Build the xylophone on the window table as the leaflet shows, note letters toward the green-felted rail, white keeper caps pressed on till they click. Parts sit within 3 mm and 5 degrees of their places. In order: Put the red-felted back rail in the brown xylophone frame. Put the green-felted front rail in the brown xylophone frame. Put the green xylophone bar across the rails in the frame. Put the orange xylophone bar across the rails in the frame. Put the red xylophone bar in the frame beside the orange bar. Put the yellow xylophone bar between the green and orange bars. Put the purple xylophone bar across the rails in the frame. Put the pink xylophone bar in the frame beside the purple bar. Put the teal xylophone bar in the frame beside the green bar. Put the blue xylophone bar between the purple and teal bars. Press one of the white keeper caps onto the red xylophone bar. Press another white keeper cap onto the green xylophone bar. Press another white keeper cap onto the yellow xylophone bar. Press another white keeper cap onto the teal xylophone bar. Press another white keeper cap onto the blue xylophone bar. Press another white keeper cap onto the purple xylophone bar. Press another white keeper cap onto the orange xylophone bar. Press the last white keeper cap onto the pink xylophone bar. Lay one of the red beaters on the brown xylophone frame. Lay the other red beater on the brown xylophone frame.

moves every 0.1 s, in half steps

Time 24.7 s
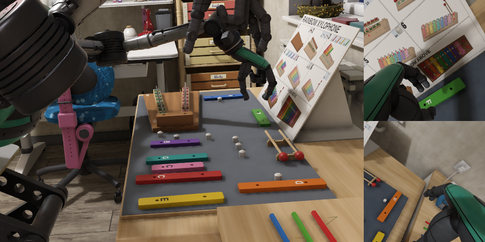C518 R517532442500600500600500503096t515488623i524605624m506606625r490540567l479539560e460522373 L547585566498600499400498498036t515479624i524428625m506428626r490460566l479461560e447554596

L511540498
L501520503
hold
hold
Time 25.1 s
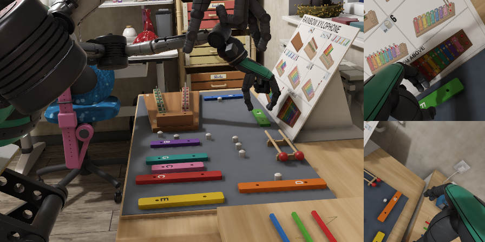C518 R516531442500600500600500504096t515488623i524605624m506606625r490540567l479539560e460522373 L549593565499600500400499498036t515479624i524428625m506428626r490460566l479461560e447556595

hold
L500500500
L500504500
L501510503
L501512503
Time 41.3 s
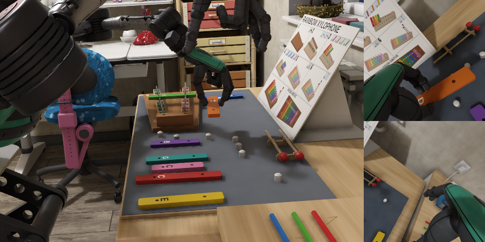C518 R516532442500600500600500504096t515488623i524605624m506606625r490540567l479539560e460522373 L515580541500600499400500497023t515472624i524434625m507433625r490458556l478458551e436536604

L455498626502432504500
L453500625502434504500
L453500625502434501500
L453500625502434501500
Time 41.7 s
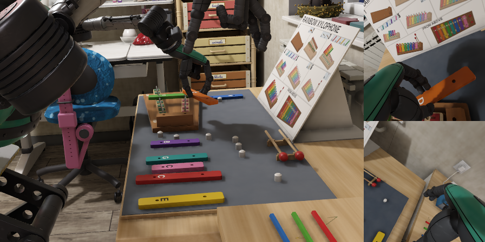C518 R516532442500600500600500504096t515488623i524605624m506606625r490540567l479539560e460522373 L505580566500600499412500452023t515472624i524434625m507433625r490458556l478458551e419537609

L455500626501434503500
L455500626502432504500
L455498626502432504500
L453498625502432501500
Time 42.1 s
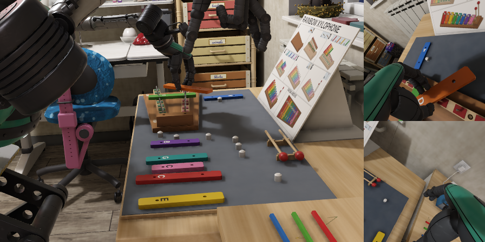C518 R516532442500600500600500504096t515488623i524605624m506606625r490540567l479539560e460522373 L495580590500600499444499417023t515472624i524434625m507433625r490458556l478458551e407537610

L453498625502434501500
L453498625501434503500
L454502623501434503500e483506501
L456506617501436503500
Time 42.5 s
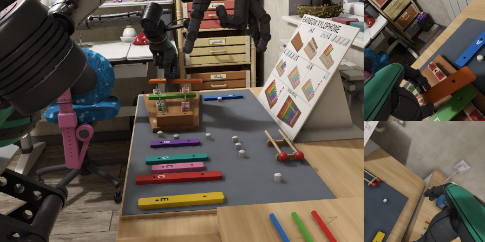C518 R516532442500600500600500504096t515488623i524605624m506606625r490540567l479539560e460522373 L486581615500600498486498401023t515472624i524434625m507433625r490458556l478458551e399537609

L467516588501452503500
L483528549501474503500
L495526516t502486496r500499500
hold
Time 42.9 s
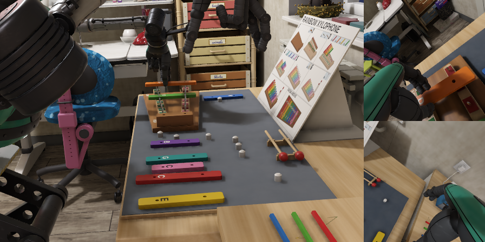C518 R516532442500600500600500504096t515488623i524605624m506606625r490540567l479539560e460522373 L483585624499600498503498400023t515472624i524434625m507433625r490457556l478458551e399537609

L500502500
hold
hold
L500500500503500499500
L501500498507498497500
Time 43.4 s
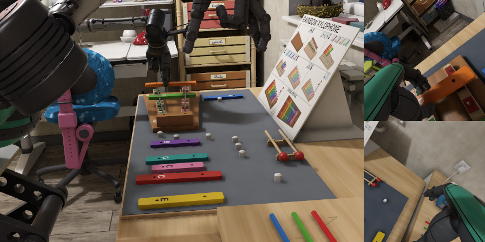C518 R516532442500600500600500504096t515488623i524605624m506606625r490540567l479539560e460522373 L483585624499600499503499400023t515472624i524433625m507433625r490457556l478458551e399537609

L501502498507498497500
L500506500
L500510500
L500512500
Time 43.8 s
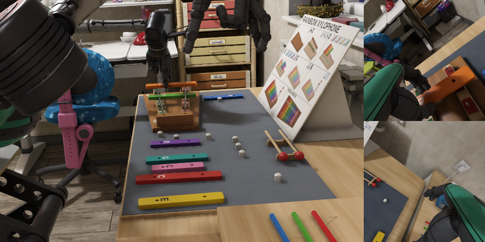C518 R516532442500600500600500504096t515488623i524605624m506606625r490540567l479539560e460522373 L483587624501600502504502400023t515472624i524433625m507433625r490457556l478458551e399537609

L500512500
L498512499
L498512499
L500512500
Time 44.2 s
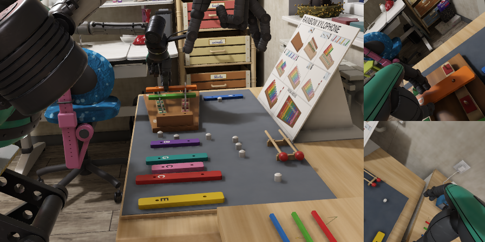C518 R516532442500600500600500504096t515488623i524605624m506606625r490540567l479539560e460522373 L483589624500600502504502400023t515472624i524433625m507434625r490457556l478458551e399537609

L499508502
hold
hold
L500498500t501487496
Lt500494499i500503499m500503499
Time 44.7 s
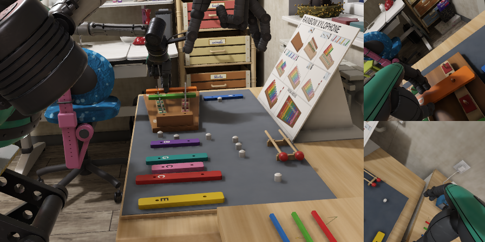C518 R516532442500600500600500504096t515488623i524605624m506606625r490540567l479539560e460522373 L483590624501600502504502400023t515472624i524433625m507434625r490457556l478458551e399537609

Lt500501500i500499500m500499500
L500498500
Lt500501500i500498500m500498500
Lt500501500i500498500m500498500
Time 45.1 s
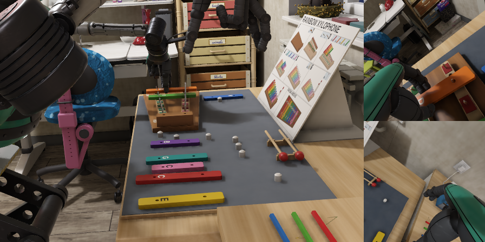C518 R516532442500600500600500504096t515488623i524605624m506606625r490540567l479539560e460522373 L483590624501600502504502400027t515474624i524432625m507432625r490457556l478458551e399537609

Lt500503500i500497500m500497500
Lt500503500i500497500m500497500
Lt500503500r500501502l500501501
R498500496t500503501i500494501m500497500 L500494500t500502500r500502506l501502505
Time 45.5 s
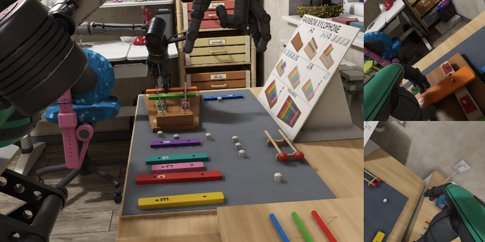C518 R516532442500600500600500504096t515488623i524605624m506606625r490540567l479539560e460522373 L483590624501600502504502400033t515477624i524428625m507429625r490457557l478458551e399537609

R493498474t500508501i500489501m500492500 L500474500t500502500i500499500m500499500r500501504l500501504
R487498446t500512501i500486500m500488500 L503452492r500503504l501502504
R479492415t500512500i500488500m500488500 L514446456r500502504l501502503
R475488398t500511500i500488500m500488500 L530456417l501501503
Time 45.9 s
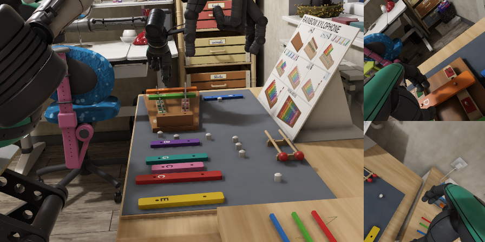C518 R514531433500600500600500504077t515500624i524590625m506594625r490540567l479539560e453524367 L484583621501600502504502400036t515478624i524428625m507428625r490460563l479461557e400537609

R479490410t500512500i500487500m500488500e436512459 L542476387499500502500
R486494441t500514500i500488500m500488500e455506474 L542492379r500500502l500500501
R494496472t500512500i500495500m500488500e479500489 L535500390r500499501l500500501
Rt500510500i500495500m500493500 L527504403r500499501l500500501e575490491
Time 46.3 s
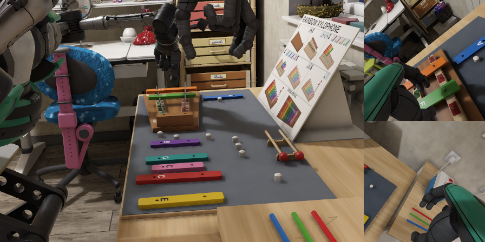C518 R511530420500600501600500504050t515514624i524576625m506581625r490540567l479539560e443527361 L491580601500600502504502400036t515479624i524428625m507428625r490461565l479461558e417537609

Rt500502500m500495500 L526502407e572470487
Rt500503500m500496500 L526496396e581448478
Ri500498500r500500499 L526498381e593442467
Rt501511498i500495499m500495498r500500497l500501498 L524498370e599444454
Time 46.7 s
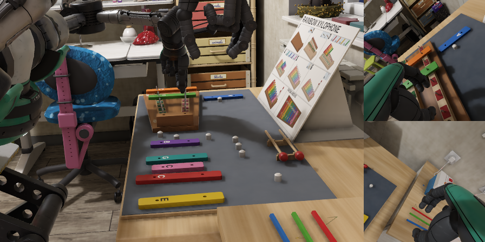C518 R511530420500600500600500504037t515520624i524572625m506572625r490540566l479539560e443526361 L497580577500600502504502400036t515479624i524428625m507428625r490460566l479461559e433528604

Rt500502500i500499500m500499500r500500499l500501500 L520500368496502502500e600448441
Rt500498500i500502500m500501500r500500501e501498498 L517498366e594434425
Rl500500501 L513500366e587422409
L510500366e578418393
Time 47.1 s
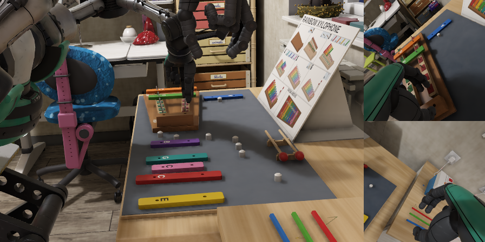C518 R511530420500600500600500504035t515522624i524572625m506572625r490540566l479540560e443526361 L501580550499600502503502400036t515479624i524428625m507428625r490460566l479461559e453515589

L508500365e567430388
L504498365e560450384
L498500363e549458379
L493500363e539464373
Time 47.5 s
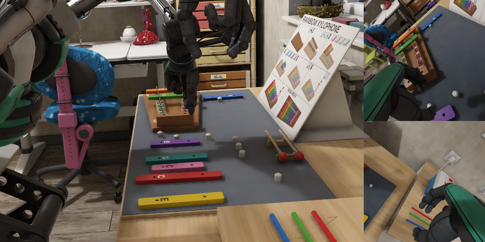C518 R511530420500600500600500504036t515521624i524573625m506572625r490540566l479539560e444527361 L502580523499600502504502400036t515479624i524428625m507428625r490460566l479461559e465503565

L490500363e528472375
L487498361e523490382
L482500362494502501500e521508385
L479504363e523530398
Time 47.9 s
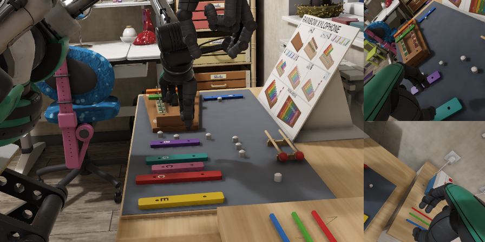C518 R511530419500600500600500504036t515521624i524573625m506572625r490540566l479539560e444526361 L499579496499600502504502400036t515479624i524428625m507428625r490460566l479461559e470500540

L475512368e528558409
L476536385e523564412
L480560409e507546419
L487560446e497522438
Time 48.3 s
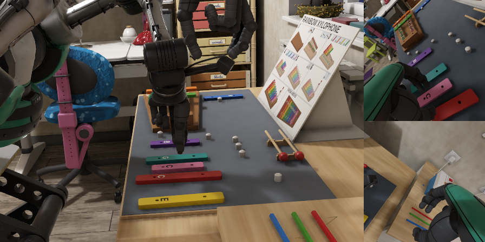C518 R511530419500600500600500504036t515521624i524573625m506572625r490540566l479539560e444527361 L495584475499600501503501400036t515479624i524428625m507428625r490460566l479461559e473510522

L493548477e496510469
L498526496
hold
hold
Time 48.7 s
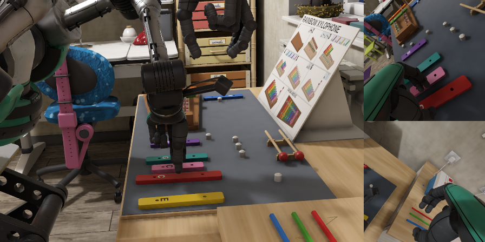C518 R511530420500600501600500504036t515521624i524573625m506572625r490540566l479539560e443526361 L494592470499600500503500400036t515479624i524428625m507428625r490460566l479461559e473511517

hold
L499516497497500501500
L499532497t500498500i500503500m500503500e503512492
L501534498t500495499m500503499e500510488
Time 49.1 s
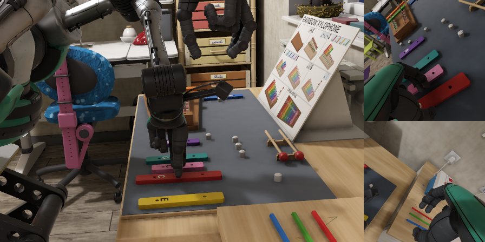C518 R511530420500600500600500504036t515521624i524573625m506572625r490540566l479539560e443527361 L494596470499600499503499400035t515478624i524428625m507428625r490460566l479461559e473513517

L500524500t500498500m500502500
L500512500t500496499i500502499m500502499
Lt500501500i499500500m499500500
L500502500499502502500i500499500
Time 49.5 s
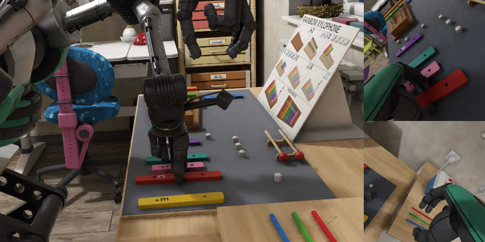C518 R511530420500600501600500504036t515521624i524573625m506572625r490540566l479539560e444527361 L494599470499600499503499400029t515474624i524431625m506431625r490460566l479461559e473514516

Lt500500501i500501501m500502501
Lt500497500i500504500m500504500
Lt500499500i500501500m500501500
Lt500495499i500503499m500502499
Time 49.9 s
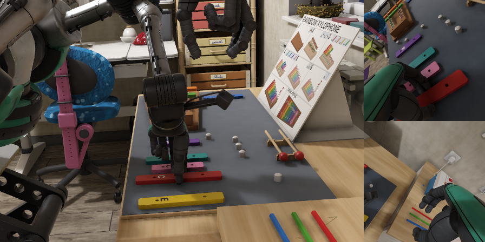C518 R511530420500600500600500504036t515521624i524573625m506572625r490540566l479539560e444527361 L494599470498600499502499400027t515474624i524431626m506433625r490460566l479461559e473514516

Lt501490498i499505499m500504499r500500497l500499498
Lt501486497i499508499m500507498l501500497
Li499508498r500500497l501499497
Li499509498m500508497r500500497l501499498
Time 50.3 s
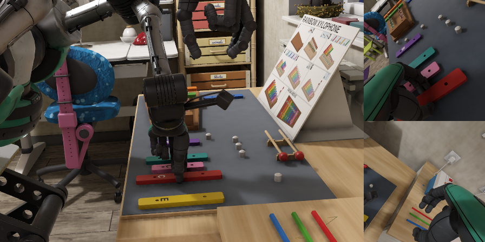C518 R511530420500600500600500504036t515521624i524573625m506572625r490540566l479539560e444527361 L494599470498600499502499400024t516471624i523432625m506433625r490460563l479461556e473514516

Lr500500497l500500498
Lr500500497l500500498
Lt500488497r500500497l500500498
L498498499
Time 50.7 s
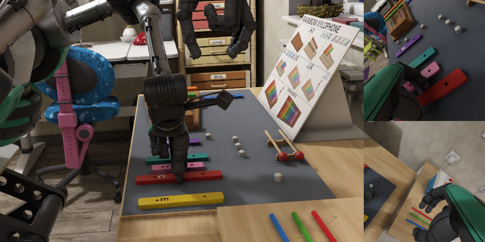C518 R511530420500600500600500504036t515521624i524573625m506572625r490540566l479539560e444527361 L494599470498600499502499400023t515471624i523433625m506433625r490460559l479460554e473514516

L498476499r500499498l500499498
L498448503e499482523
L498418529e498464551
L496406562i500506499r499499499l500499499e499458580
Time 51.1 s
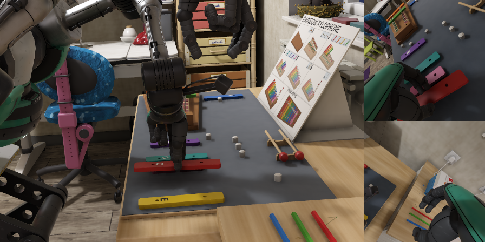C518 R511530419500600501600500504036t515521624i524573625m506572625r490540566l479539560e444527361 L494590472498600498502499400023t515472624i523434625m506434625r491459557l479459552e473510521

L497428598e486440600
L496462625e476442611
L496486640t501487496i499506498r500499499e472456618
L494496643e469474623
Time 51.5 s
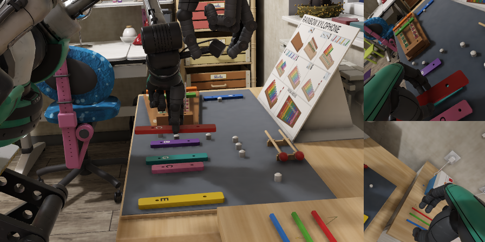C518 R511530419500600501600500504036t515521624i524573625m506572625r490540566l479539560e444527361 L493580495499600498502498400023t515472624i524434625m507434625r490458557l478458551e470500543

L495500642e466492628
L492500642e459508631
L492500642e448514626
L494500643e434514617
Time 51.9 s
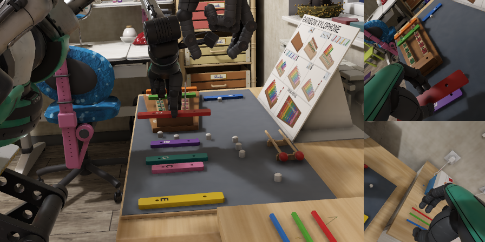C518 R511530419500600501600500504036t515521624i524573625m506572625r490540566l479539560e444527361 L492580519498600497502497400023t515472624i524434625m507434625r490458556l478458551e461500569

L494500643e424518611
L493502640e419544615
L493502640e414576616
L492504642e406594606
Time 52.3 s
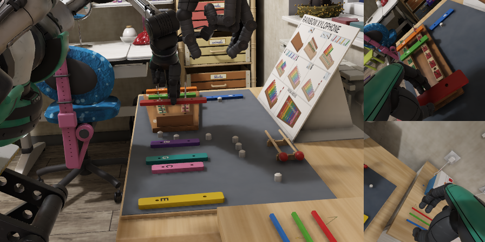C518 R511530419500600501600500504036t515521624i524573625m506572625r490540566l479539560e444527361 L491580551498600497502497400023t515472624i524434625m507434625r490458556l478458551e445509592

L494502643e398598589
L492502642t502487497m499507498e397596567
L492502642503502499500e398586548
L492502642e406576532
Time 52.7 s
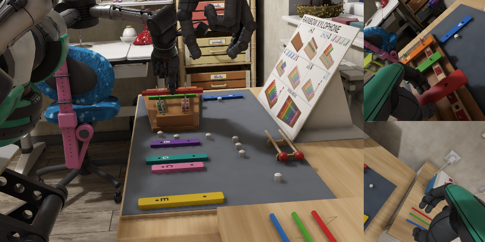C518 R511530420500600501600500504036t515521624i524573625m506572625r490540566l479539560e444527361 L490581580498600497501497400023t515472624i524434625m506434625r490458556l478458551e424528607

L494500643503500499500
L494502643
L494502643
L492502642
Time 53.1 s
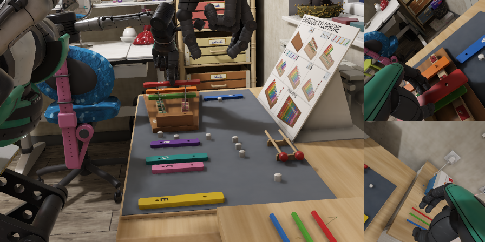C518 R511530420500600501600500504036t515521624i524573625m506572625r490540566l479539560e444527361 L489581608498600496501497400023t516472624i524434625m506434625r490458556l478458551e409539610

L491504637
L494508624
L495520585
L497530541
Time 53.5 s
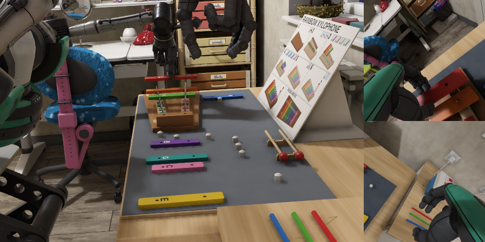C518 R511530420500600501600500504036t515521624i524573625m506572625r490540566l479539560e444527361 L487583632498600496501496400023t516472624i524434625m506434625r490458556l478458551e403542610

L499524513
hold
hold
hold
L498498499502500501500
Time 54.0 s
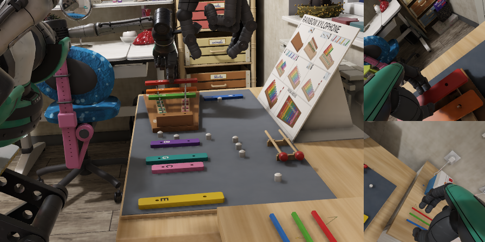C518 R511530420500600500600500504036t515521624i524573625m506572625r490540566l479539560e444527361 L487586634499600498501498400023t516472624i524434625m506434625r490458556l478458551e403543609

L497496501503500502500
L497498501504500500500
L497504501
L497510501
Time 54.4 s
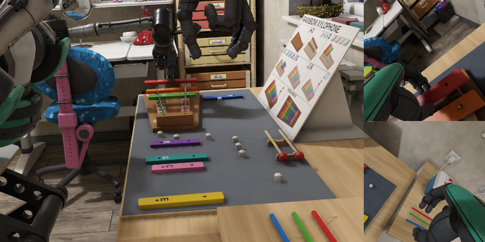C518 R511530420500600500600500504036t515521624i524573625m506572625r490540566l479539560e444527361 L487586634498600500501500400023t516472624i524434625m506434625r490458556l478458551e402543609

L500512500
L500512500t500486496m500506498
L500512500
L500510500
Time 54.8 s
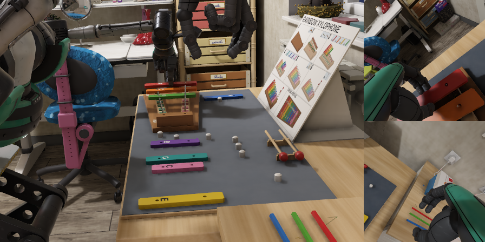C518 R511530420500600500600500504036t515521624i524573625m506572625r490540566l479539560e444527361 L487589634498600500501500400023t515472624i524434625m506434625r490458556l478458551e402543609

L500506500
hold
hold
Lt500490498i499504499m500504499
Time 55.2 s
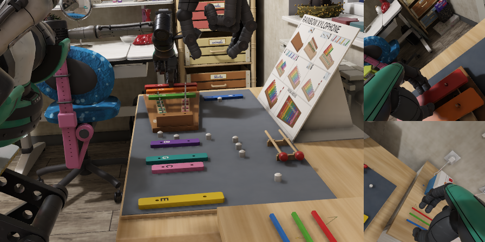C518 R511530420500600500600500504036t515521624i524573625m506572625r490540566l479539560e444527361 L487590634498600500501500400023t515472624i524434625m506434625r490458556l478458551e402543609

L498498499t500497500i500501500m500501500
L498494499t500501500i500499500m500499500
L500492500t500501500i500499500m500499500
Lt500502500i500498500m500498500
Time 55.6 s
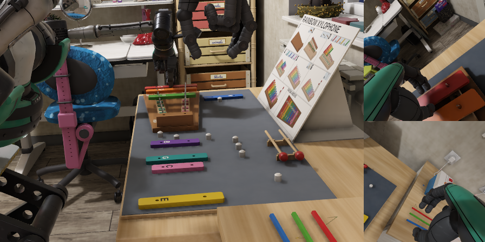C518 R511530420500600500600500504036t515521624i524573625m506572625r490540566l479539560e444527361 L487589634498600500501500400026t515474624i524432625m506433625r490458556l478458551e402543609

Lt500504500i500496500m500496500r500501502l500501501
Lt500504500m500496500r500501504l501502503
Lr500501503l501502505
L500496500t500503500i500499500m500498500r500502504
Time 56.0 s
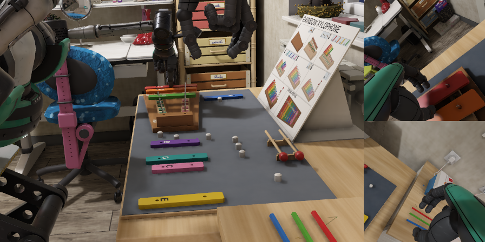C518 R511530420500600500600500504036t515521624i524573625m506572625r490540566l479539560e444527361 L487589634498600500501500400033t515477624i524429625m506429625r490459560l479461555e402543609

L498474499r500502503l500500503
L501452491500504500500r500500502l500500502
L514454449500524500500r500500502l500500502
L528470404500546500500r500500502l500500502
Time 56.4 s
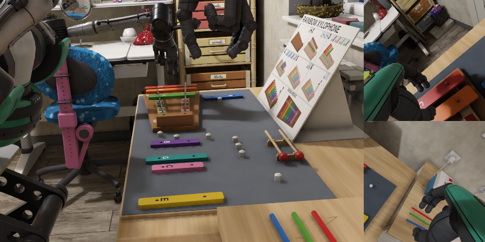C518 R511530420500600500600500504036t515521624i524573625m506572625r490540566l479539560e444527361 L488581628498600500491500400036t515479624i524428625m506428625r490460563l478461558e402543609

L535488375501560503500r500500502
L535496368499562502500r500500502
L531500366499564502500
L528500364498564499500l501500501
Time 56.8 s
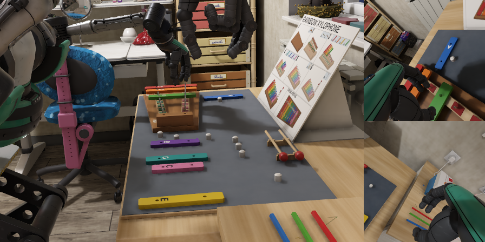C518 R511530420500600500600500504036t515521624i524573625m506572625r490540566l479539560e444527361 L495580601498600502449500414036t515479624i524428625m506428625r490460565l478461559e404541610

L526500363498566499500
L525500361497566501500
L522500362497566501500
L519500363497566501500
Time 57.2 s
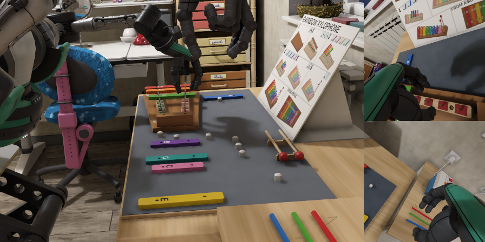C518 R511530420500600500600500504036t515521624i524573625m506572625r490540566l479539560e444527361 L500580574498600502417500445036t515479624i524428625m506428625r490460566l479461560e410538610

L518500362497566501500e554470497
L516500360497566501500e562462492
L511500360498566499500e568458487
L508502362497564501500e571460482
